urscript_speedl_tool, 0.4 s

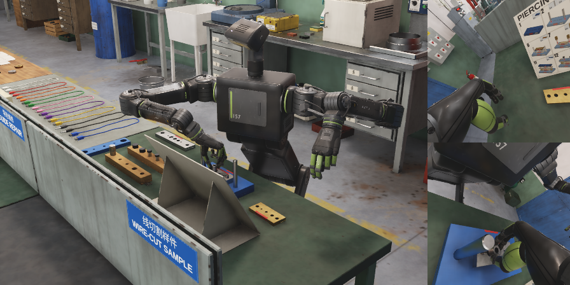R -20 861 1732, 7 99 -13, 99 -5 14, 14, tips 15 30 124, 24 60 126, 7 59 125, -10 43 56, -22 42 51. L 309 731 1405, 0 100 1, 46 0 89, 33, tips 15 -23 124, 23 -70 126, 6 -70 125, -10 -40 66, -21 -39 59. Base. Camera 939, -1 41 91, 100 3 0

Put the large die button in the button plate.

speedl(in_tool([0.002, -0.002, 0.020, 0.00, 0.01, 0.00]), a=5) # right
rq_move(255) # right
set_thumb([0.000, 0.000, 0.000]) # right
set_index([0.000, 0.000, 0.000]) # right
set_middle([0.000, 0.000, 0.000]) # right
set_ring([0.000, 0.000, 0.000]) # right
set_little([0.000, 0.000, 0.000]) # right
speedl(in_tool([-0.001, -0.001, 0.001, 0.00, 0.00, 0.00]), a=5) # left
rq_move(168) # left
set_thumb([0.000, 0.000, 0.000]) # left
set_index([0.000, 0.000, 0.000]) # left
set_middle([0.000, 0.000, 0.000]) # left
set_ring([0.000, 0.000, 0.000]) # left
set_little([0.000, 0.000, 0.000]) # left
set_base([0.000, 0.000, 0.000])
